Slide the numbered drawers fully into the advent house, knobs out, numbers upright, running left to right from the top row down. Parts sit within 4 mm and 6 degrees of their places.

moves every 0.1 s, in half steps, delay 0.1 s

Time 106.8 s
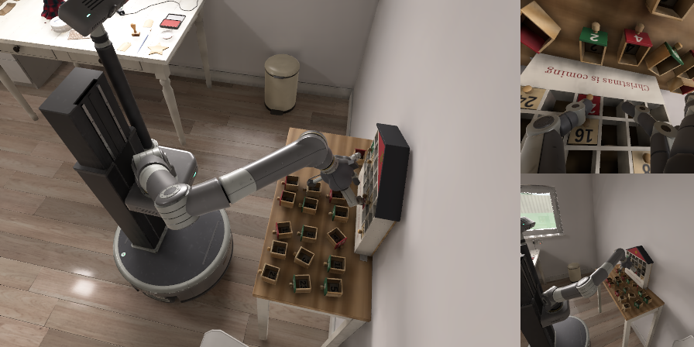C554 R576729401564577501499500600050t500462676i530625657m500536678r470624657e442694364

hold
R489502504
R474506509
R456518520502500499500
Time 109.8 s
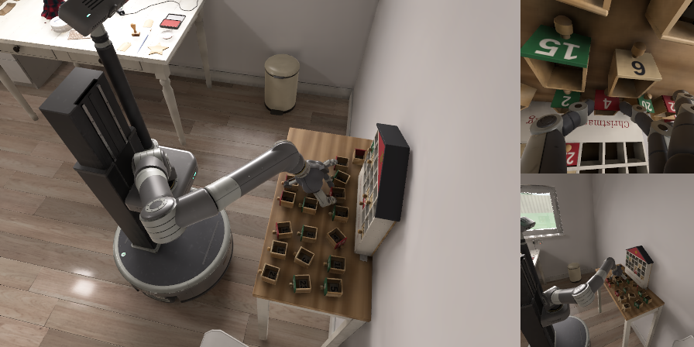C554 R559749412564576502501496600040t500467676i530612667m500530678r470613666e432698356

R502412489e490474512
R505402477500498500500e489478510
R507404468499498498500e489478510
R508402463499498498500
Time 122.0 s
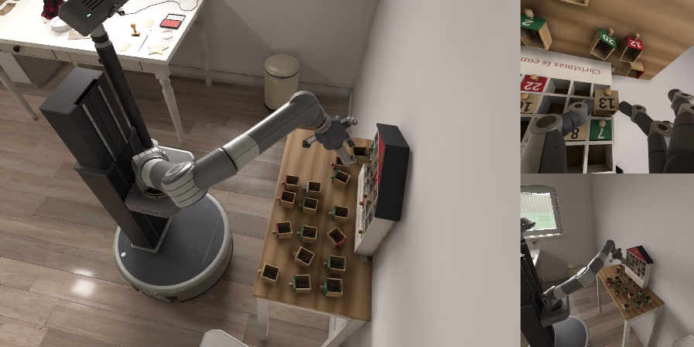C554 R573716432567574505498496600041t500466676i530607669m500530678r470609669e446685375

R506498498
R511500494
R516500490
R521500493500508500500
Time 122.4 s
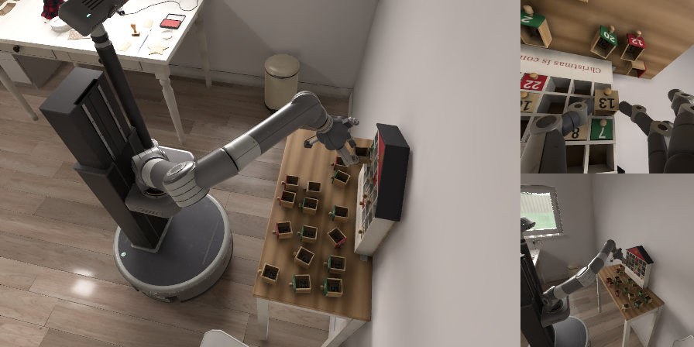C554 R575716431567574505498496600041t500466676i530607669m500530678r470609669e447685376

R525500499499516498500
R532500506499516498500
R534502500500514500500
R521500499
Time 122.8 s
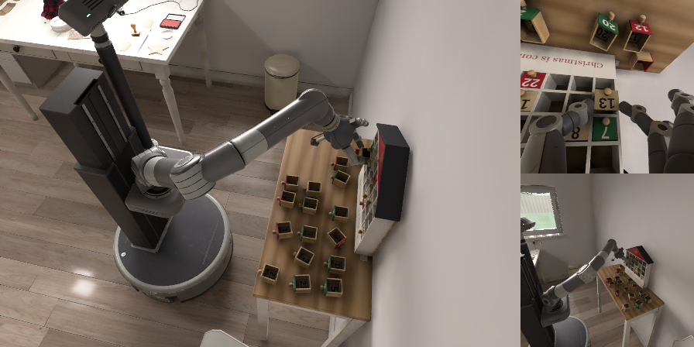C554 R581717431567574498508495600040t500466676i530607669m500530678r470609669e451684381

hold
R499498498
R500500500
Rm500496499
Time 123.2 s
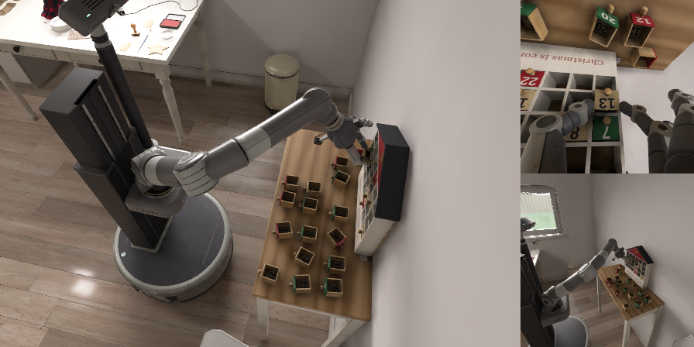C554 R583717431567574497510495599040t500466676i530607669m500530678r470609669e453684383

Rt500501500m500499500
Rt500499500m500501500
Rt500498500m500502500
Rt500496500m500503500
Rt500496500m500504500
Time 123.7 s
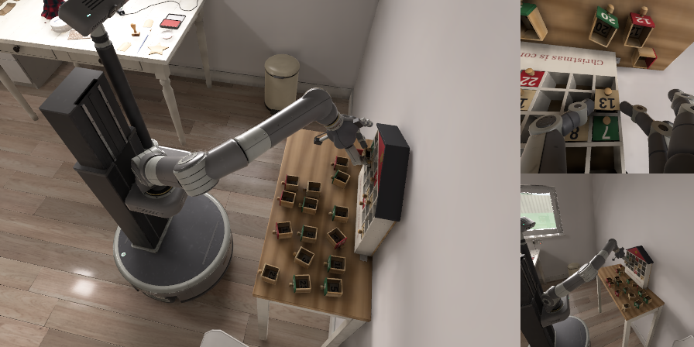C554 R583717431567574497510495599043t500465676i530607669m500532678r470609669e453684383

Rt500497500i500504498m500504500r500504498
Ri500510493r500510493
R498500501i500512492r500511491
R485502501496494501500i500511492r500509493e495504491
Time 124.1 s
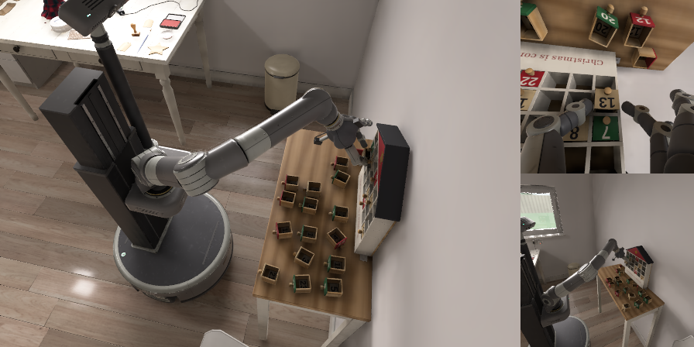C554 R583717431567574497510495599051t500462676i530611667m500536678r470613667e453684383

R474502503495490504500i500508494r500507494
R467502508496488506500i500505496r500505496
R467502516496486506500i500503497
R484500533497490503500i500502498r500503497
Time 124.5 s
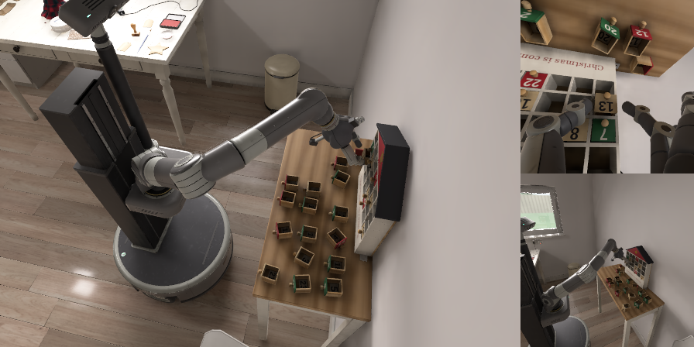C554 R578717432565576499503499600051t500462676i530622659m500536678r470622659e451684381

R504500545
R521502535
R529502511r500503497e529512517
R532502495r500504496
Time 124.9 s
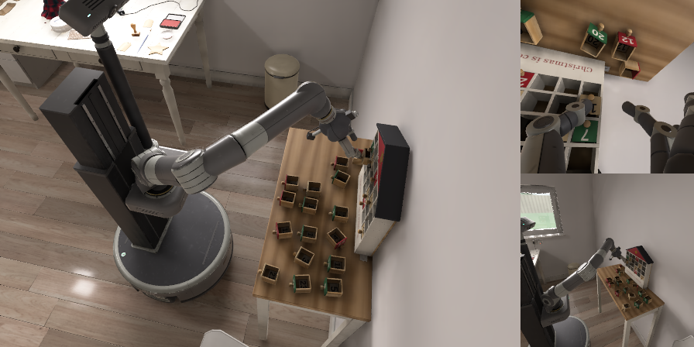C554 R578717440564577501499500600051t500462676i530624657m500536678r470622660e453682385

R531502493
R518500496
R504500501
hold
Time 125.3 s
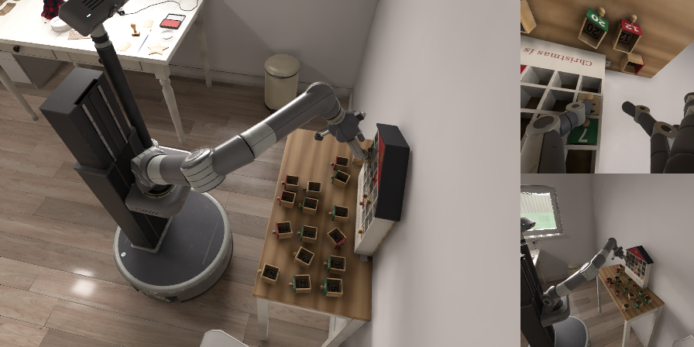C554 R583718439564577501499500600051t500462676i530624657m500536678r470622660e457685387

hold
R487500500
R470502500
R454506485500498500500
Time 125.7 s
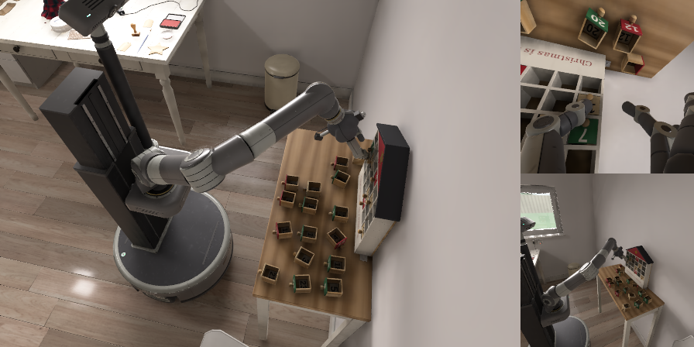C554 R583718439564577501499500600051t500462676i530624657m500536678r470622660e457684386

R445512466500496500500e453502447
R437520448503494501500
R433526439503494501500
R430526436503492501500
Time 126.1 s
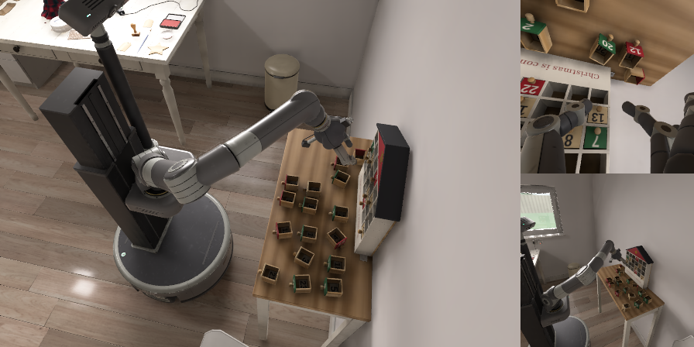C554 R571721432564576503496500600051t500462676i530624657m500536678r470622660e446684375

R430526436503492501500e427526433
R430526434501494502500e426530437
R430526436501494502500e424532442
R430524436503494501500e420534448
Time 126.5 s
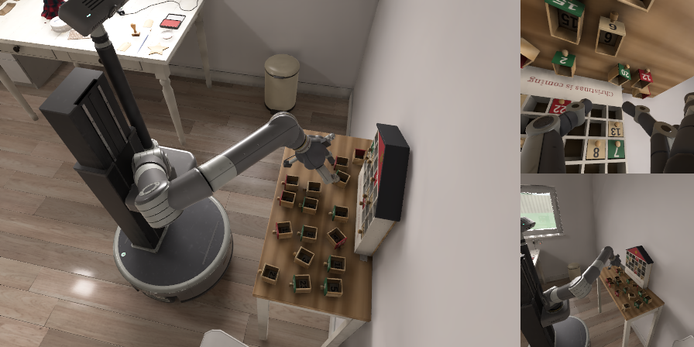C554 R555726418565576507491499600051t500462676i530624657m500536678r470622660e429689360

R430526434503492501500e419538452
R430526434501492502500e417540458
R430526434501494504500e417542464
R430526436501494504500e419544470
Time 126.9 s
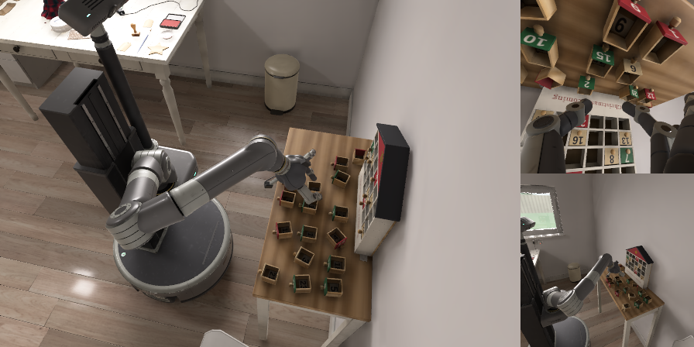C554 R539732404564576511486498599051t500462676i530624657m500536678r470622660e410698349

R431526438503494501500
R430526436503494501500
R430524436501494502500
R433526437501494502500e423548492
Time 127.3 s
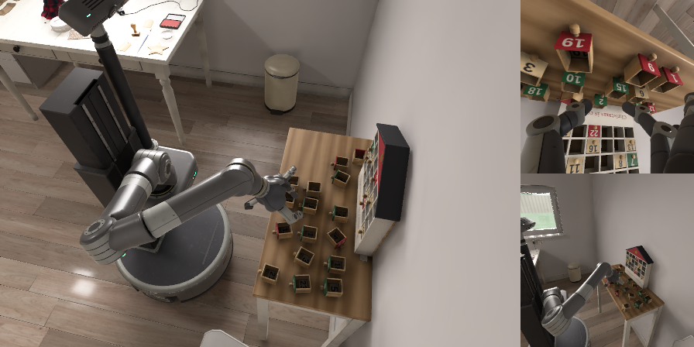C554 R524738389563576515481497598051t500462676i530624657m500536678r470622660e391708344

R439524441501494502500
R454518455501496502500
R472510474501496502500
R487506488501498502500
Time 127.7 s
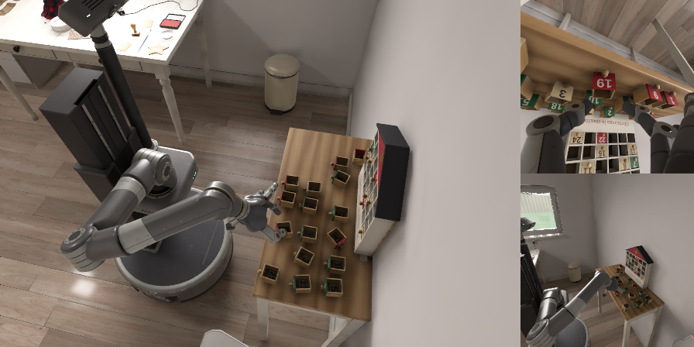C554 R510742377563576518477496597051t500462676i530624657m500536678r470622660e375717343

hold
hold
hold
R504514499
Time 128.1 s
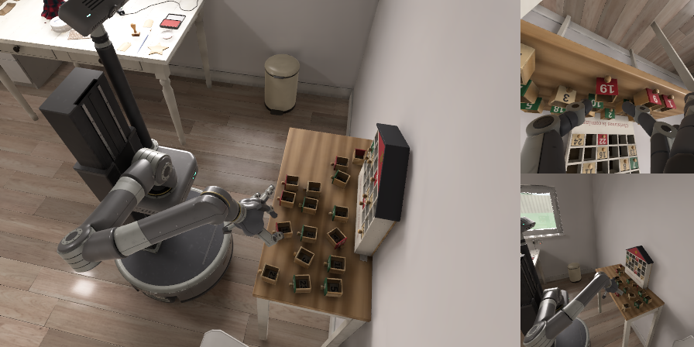C554 R509743376562576519476496597051t500462676i530624657m500536678r470622660e373718343

R504528501
R504534501500502500500
R503530501t500504500m500495500r500503497
R501522502t500505500m500494500
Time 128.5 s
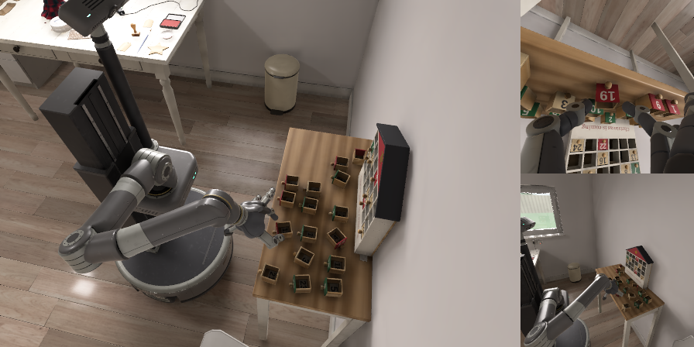C554 R509748376562576518477496597051t500462676i530624657m500536678r470622660e373720342

Rt500505500e501510497
Rt500505500m500494500
R500500500t500501500m500498500
R500500500t500502499i500498502m500495498r500502498
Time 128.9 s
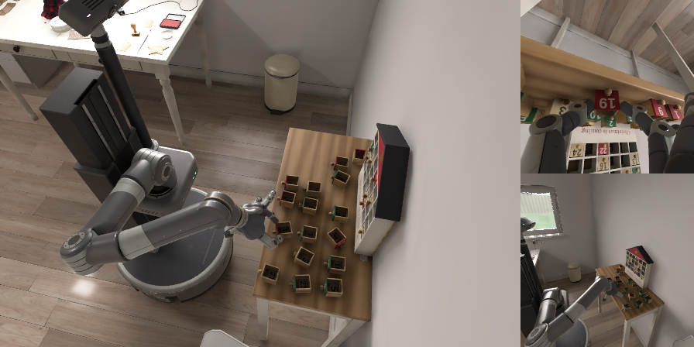C554 R509751376562576518477496597042t500466676i530624657m500531679r470621660e373722342

Rt500503499i500494505m500494498r500499501
Rt500504499i500493506m500493498r500497502
Ri500492506m500494499r500497502
R500498500i500492506r500497502
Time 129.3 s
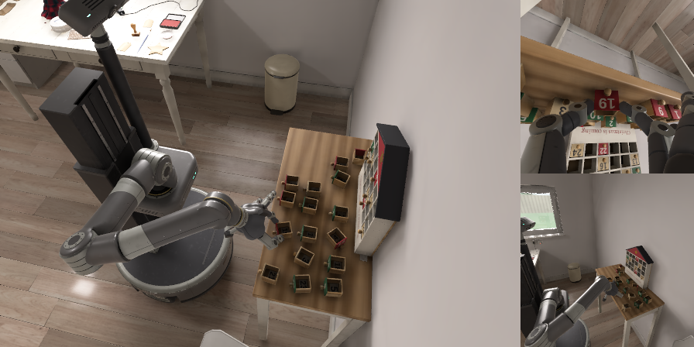C554 R509751376562576518477496597041t500466676i530620661m500530678r470619662e373722342

R500484500i500492506r500494504
R500470500i500493505r500493505
R503454503
R507446508r500495503
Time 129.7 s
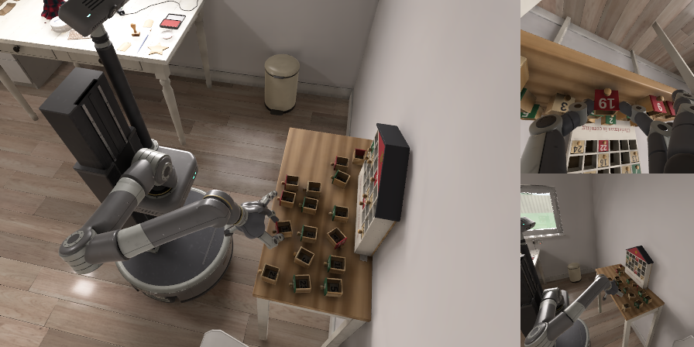C554 R509748376562576518477496597041t500466676i530611668m500530678r470613666e373720342

R523458522500502500500
R539476537500504500500e548476498
R557484552500506500500
R565486564499506498500
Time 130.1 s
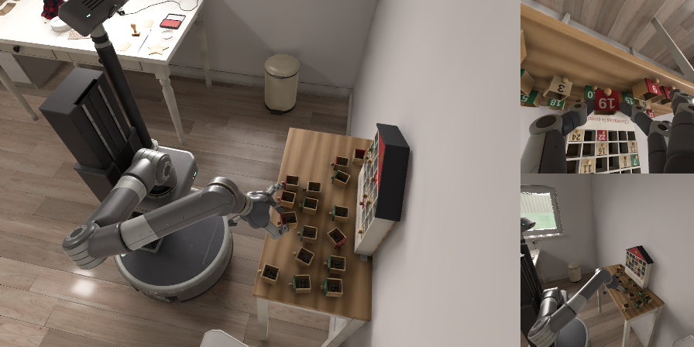C554 R514739380562577517478496598041t500466676i530609669m500530678r470608669e380713343

R569488569499506498500
R570488566501508497500e583464513
R570486566501508497500e585466518
R570486566499508498500e585464525
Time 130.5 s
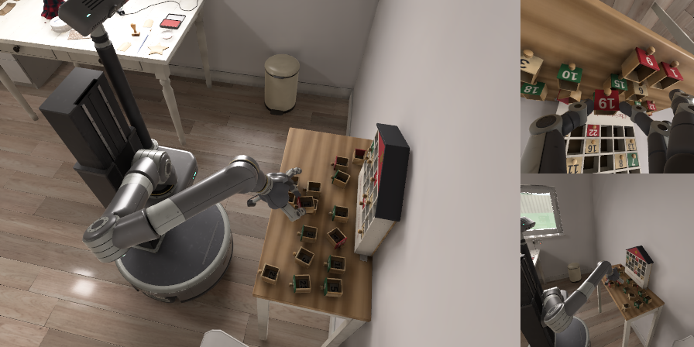C554 R530736395563576514484495599041t500466676i530609669m500530678r470608669e398704345

R571486568499506498500
R571486568501506497500
R571486568501508497500
R571488568499508498500e585474546
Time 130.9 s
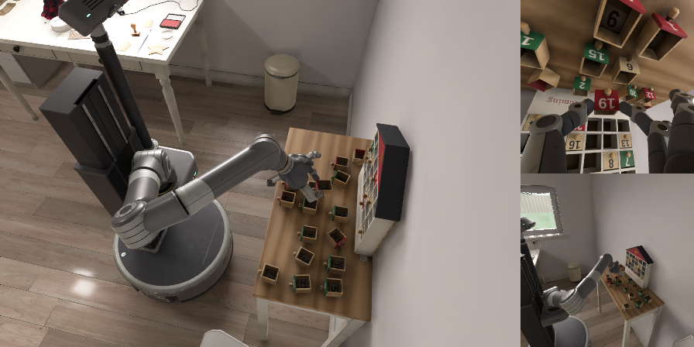C554 R546733410564576511489495599041t500466676i530609669m500530678r470608669e418696352

R570488566499508496500
R570486564501506496500
R567486561501506497500
R563490552499506498500e567490550
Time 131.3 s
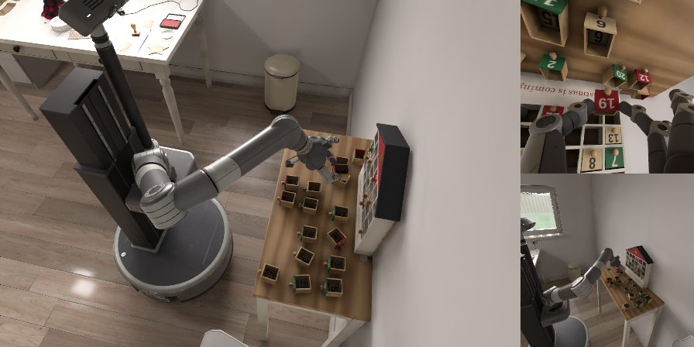C554 R561730425566575507495495600040t500466676i530609669m500530678r470608669e436690364

R551494529
R535498509
R518500498
hold
